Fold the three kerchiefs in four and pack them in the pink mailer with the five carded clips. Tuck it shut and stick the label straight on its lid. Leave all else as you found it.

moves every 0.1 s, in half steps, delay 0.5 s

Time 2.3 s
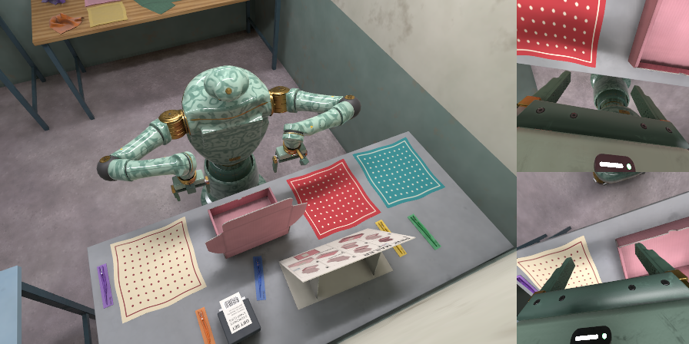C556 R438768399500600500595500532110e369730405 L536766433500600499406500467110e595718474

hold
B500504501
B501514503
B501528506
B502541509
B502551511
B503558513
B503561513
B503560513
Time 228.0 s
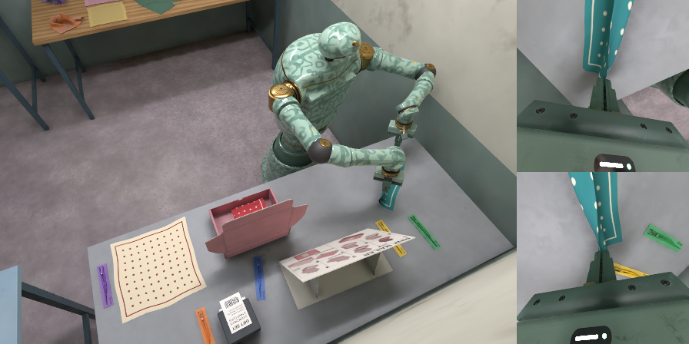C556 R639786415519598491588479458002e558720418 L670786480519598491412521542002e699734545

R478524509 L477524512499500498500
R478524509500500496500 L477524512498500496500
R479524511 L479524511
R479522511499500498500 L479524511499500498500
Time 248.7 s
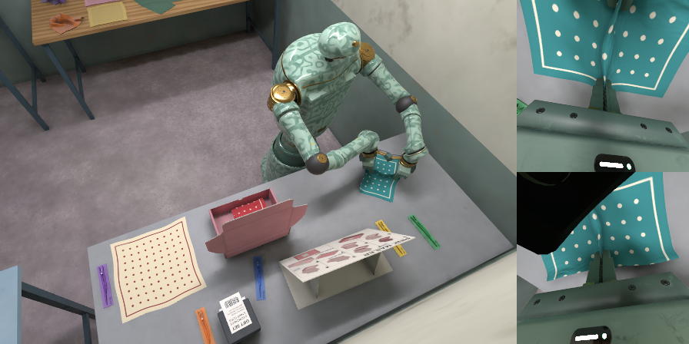C556 R640803451533593486462500407002e561742422 L668803445499600500537501593003e679754516

R500462500 L500462500
R498476501 L498476501
hold
L500500500
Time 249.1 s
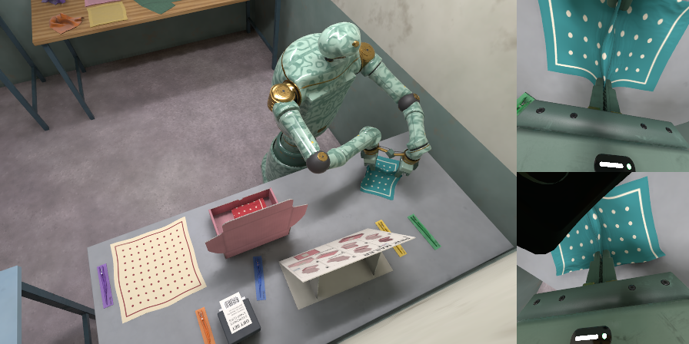C556 R640796451534593486463500407002e561738421 L668797445499600500537501593003e680750515

hold
hold
hold
R498476501500496500500 L500476500502498499500
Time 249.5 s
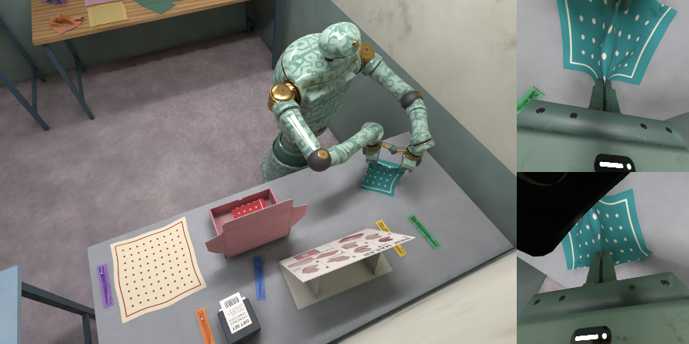C556 R640791451533593486462500407002e562735420 L667792445499600500537500593003e681747515

R498450501500492500500 L500452500502494499500
R498438501501492502500 L499438498500492500500
R496444502501492502500 L499442498500492500500
R496446500500492500500 L500446500500492500500
R496448500500492500500 L498448501500492500500
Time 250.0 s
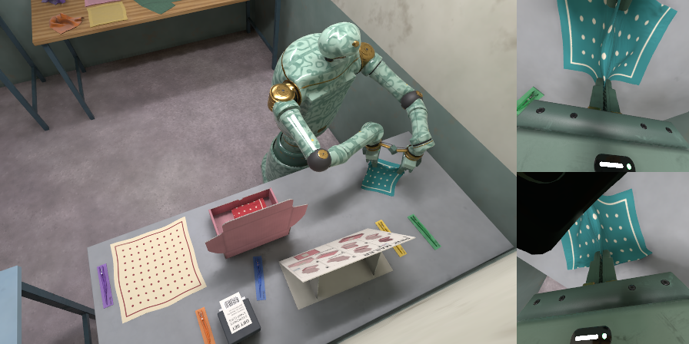C556 R640791451533593486463500407002e561734420 L668791445498600500537500593003e681746515

R494452501501492502500 L498450501500492500500
R493454499501492502500 L499454498500492500500
R492458497500488500500 L499458498500488500500
R492460497498484501500 L497460499500484500500
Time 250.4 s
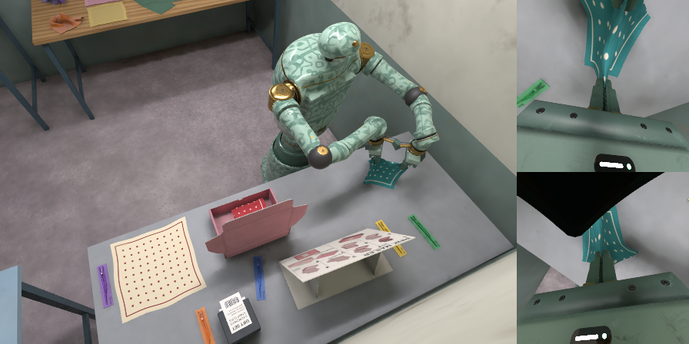C556 R639779451534593488468500405002e560726419 L667779444499600500532500595003e683737513

R487462493496480502500 L494460501497480499500
R483462489496478502500 L492462502497478499500
R479462481496476500500 L488464502497476499500
R476466479496476500500 L486464503497476499500e501476502
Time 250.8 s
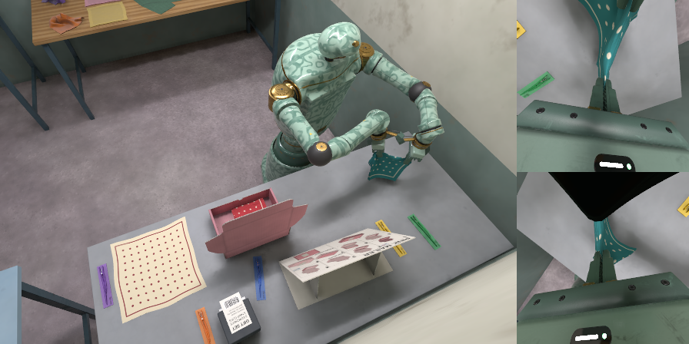C556 R638769451535593491474500403002e559721418 L667769444498600500526501596003e684730512

R474468475496476502500 L482466505496476500500
R475470473496476502500 L480470506496476500500
R475472473496476502500 L480474506497474499500
R475476473496476502500 L479476504497474499500
